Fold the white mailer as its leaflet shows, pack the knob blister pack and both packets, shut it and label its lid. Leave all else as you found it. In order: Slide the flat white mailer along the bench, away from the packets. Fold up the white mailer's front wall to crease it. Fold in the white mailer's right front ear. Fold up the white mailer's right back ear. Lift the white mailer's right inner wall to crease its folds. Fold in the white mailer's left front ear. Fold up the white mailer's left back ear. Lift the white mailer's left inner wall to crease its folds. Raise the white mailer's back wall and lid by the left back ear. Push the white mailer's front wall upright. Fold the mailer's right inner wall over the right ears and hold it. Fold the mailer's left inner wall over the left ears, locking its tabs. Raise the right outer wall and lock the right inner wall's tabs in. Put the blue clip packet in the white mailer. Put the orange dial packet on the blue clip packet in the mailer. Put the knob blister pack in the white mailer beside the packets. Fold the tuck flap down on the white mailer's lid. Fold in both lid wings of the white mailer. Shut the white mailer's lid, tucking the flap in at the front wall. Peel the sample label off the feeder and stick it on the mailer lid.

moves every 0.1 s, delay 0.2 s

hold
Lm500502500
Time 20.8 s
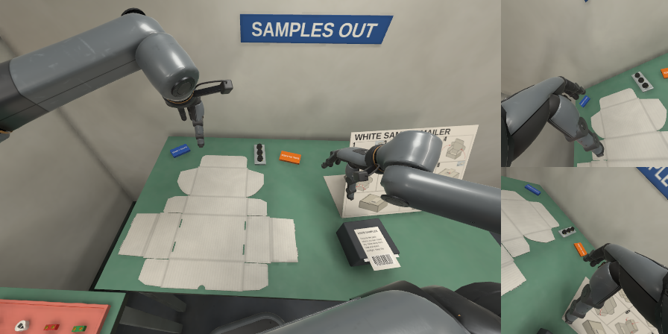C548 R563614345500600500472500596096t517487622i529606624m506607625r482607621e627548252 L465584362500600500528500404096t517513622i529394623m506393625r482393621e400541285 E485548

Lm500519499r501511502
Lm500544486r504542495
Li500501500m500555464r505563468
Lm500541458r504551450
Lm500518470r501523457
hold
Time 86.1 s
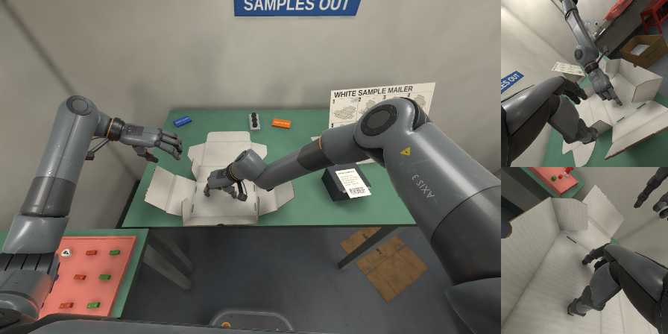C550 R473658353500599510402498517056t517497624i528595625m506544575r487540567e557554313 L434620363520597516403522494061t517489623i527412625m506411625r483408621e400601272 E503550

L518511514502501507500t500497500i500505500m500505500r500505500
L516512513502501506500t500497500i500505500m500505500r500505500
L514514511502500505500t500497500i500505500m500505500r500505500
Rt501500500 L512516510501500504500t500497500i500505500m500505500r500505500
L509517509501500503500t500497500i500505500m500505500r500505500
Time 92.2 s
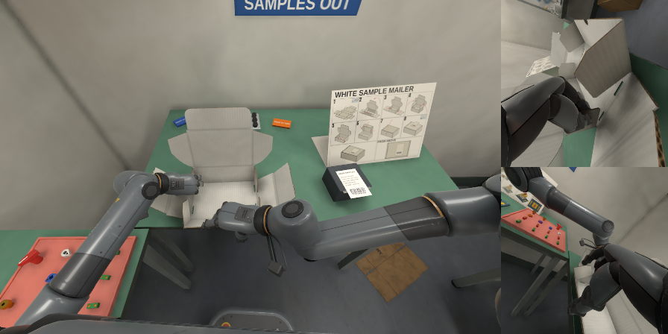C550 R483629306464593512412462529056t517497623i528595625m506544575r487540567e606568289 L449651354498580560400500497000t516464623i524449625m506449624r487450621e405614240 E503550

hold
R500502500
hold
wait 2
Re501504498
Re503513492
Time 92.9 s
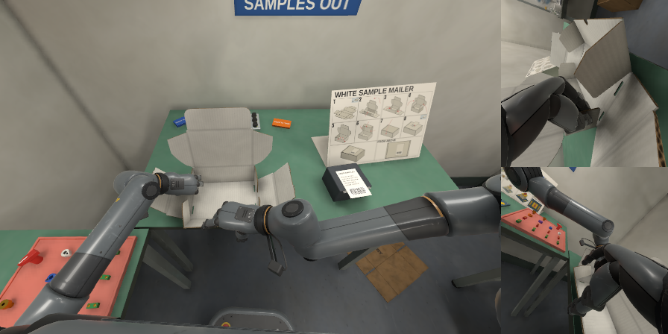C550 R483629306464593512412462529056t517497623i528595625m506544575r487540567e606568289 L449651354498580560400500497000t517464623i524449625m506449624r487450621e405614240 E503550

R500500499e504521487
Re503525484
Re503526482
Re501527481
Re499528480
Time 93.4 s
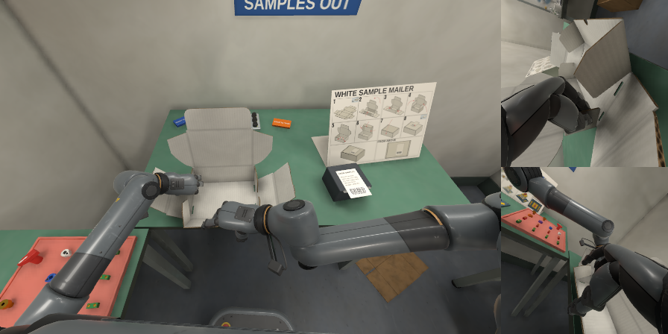C550 R483629306464593511412463529056t517497623i528595625m506544575r487540567e609579282 L449651354498580559400500497000t517464623i524449625m506449624r487450621e405614240 E503550

Re497529478 Lt504487496m500502500r500503498
Re494530476
Re491532475
Re488533473
R499501499e483534470
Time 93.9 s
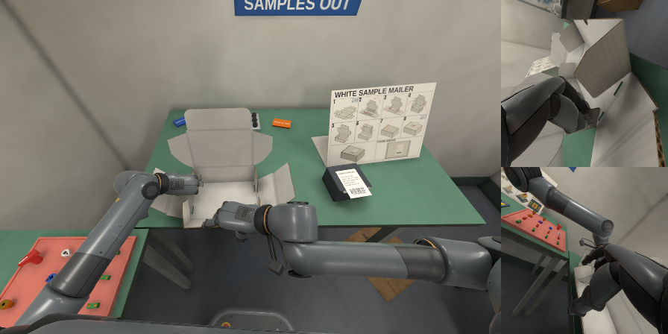C550 R483629306464593511412463529056t517497623i528595625m506544575r487540567e607596267 L449651354498580559400500497000t517464623i524449625m506449625r487450621e405614240 E503550

Re478534467 Lm500502499r500502499
Re473534465
Re467532464
Re473522475
hold
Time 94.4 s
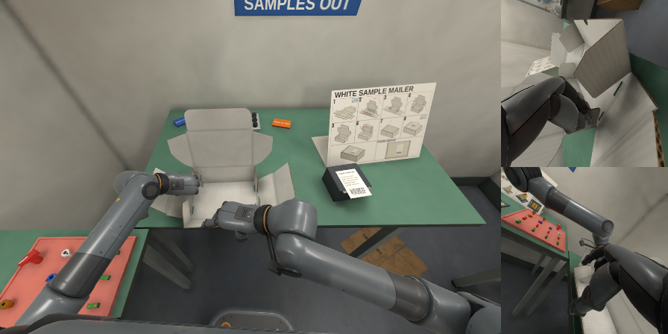C550 R483629306464593511412462529056t517497623i528595625m506544575r487540567e594614247 L449651354498580559400500497000t517464623i524450625m506449625r487450621e405614240 E503550

hold
hold
hold
Ri500501500
Rt500499500i500502499m500500502
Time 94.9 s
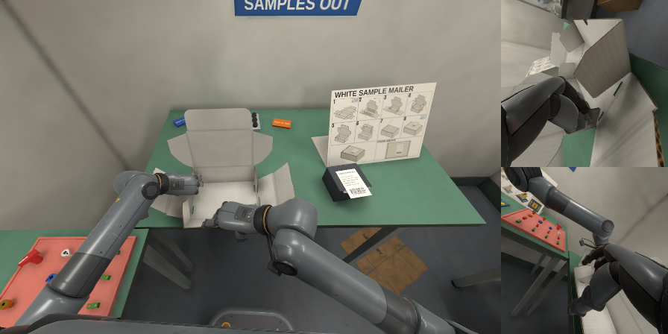C550 R483629306464593512412463529056t517497623i528595625m506544575r487540567e591617244 L449651354498580559400500497000t517464623i524450625m506449625r487450621e405614240 E503550

Rt500496500i500505500m500502517r500499509
Rt500493499i501508499m500521539r500508534
Rt500492499i501508499m500545545r498534551
Rm500554530r496559541
Rt500497499m500542510r496553519
Rm500523500r497534502
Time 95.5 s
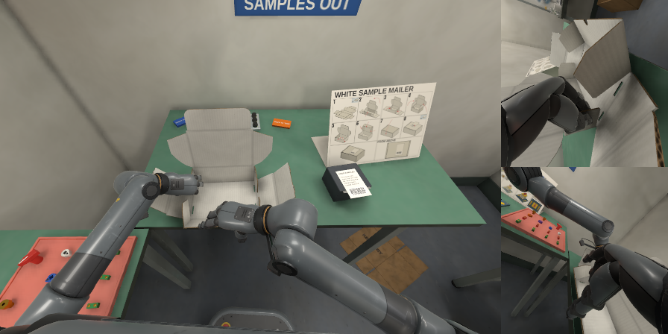C550 R483629306464593512412463529084t516489622i529605624m506574621r486559613e592617244 L449651354498580559400500497000t517464623i524450625m506449625r487450621e405614240 E503550

Rr499516498
hold
R500503498t500509502i500498501m500498500r500500499 Lt503484495i499509496m500503498r500502499
R499518494499495495500t500514502i499493501m500492500r501492500 L499508499t504477491i499514494m500505497
R497535490497490490500t500515502i499489501m500488500r501488500 L499512499t504475490i499515494m500506497r500503499
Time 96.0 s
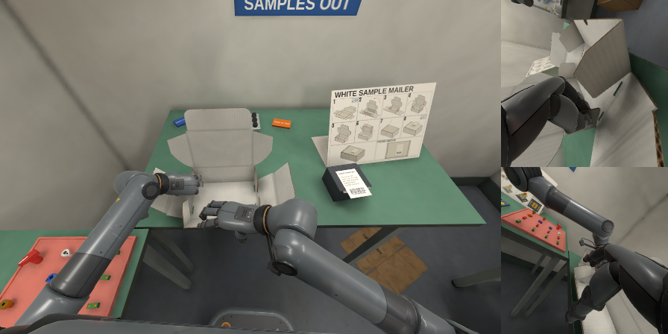C550 R483629306464593512412463529096t516488622i529604624m506607625r482607621e592617244 L449651354498580559400500497000t517464623i524450625m506449625r487450621e405614240 E503550

R497543489497488488500t500506500i499489500m500489500r501488500 L499512499t505475489i499515493
R497544492497489489500t500503500i499492499m500490500r500495500 Li499516493
R498537499498493494500t500502500i500498500m500495500r500495500
R499527507499497499500t500503500i500501500m500500499r500496500e494501509
R499513516501499503500t500511500i500497500m500499500
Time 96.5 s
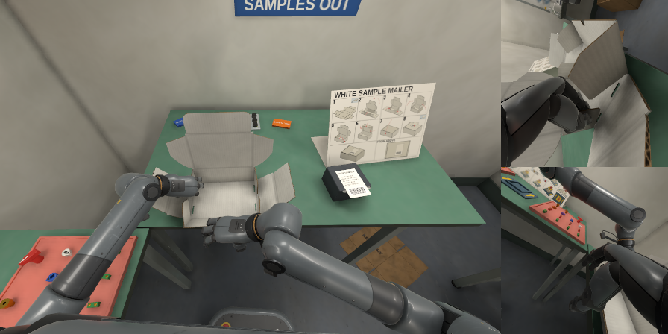C550 R482648302480598503403479514071t517502624i527589625m506591625r483593621e591615253 L449653354498580560400500497000t517463623i524449625m506450624r487450621e405614240 E503550

R499501523501500507500t501500500i500501500m500499500 L499508502
R499496526501500509500t500508500i500495500m500495500 L499508502
R500498527501500509500t500496500i500500499m500499500
R500500528501500508500
R500501527501501506500i500502500
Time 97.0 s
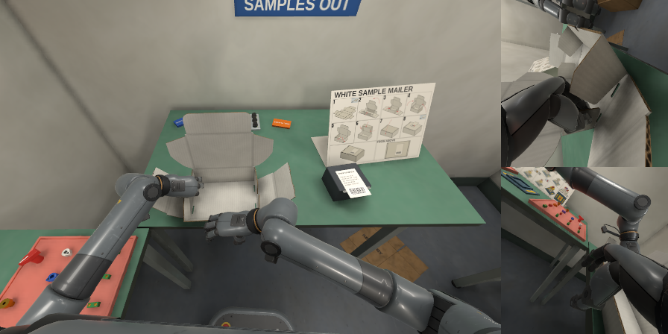C550 R481651312470595504405470512061t517510624i527587625m506588624r484589621e591614258 L449653354498580560400500497000t517463623i524449625m506450624r487450621e405614241 E503550

R500501517500501503500 L498508501
hold
hold
R499501500500500500500
hold
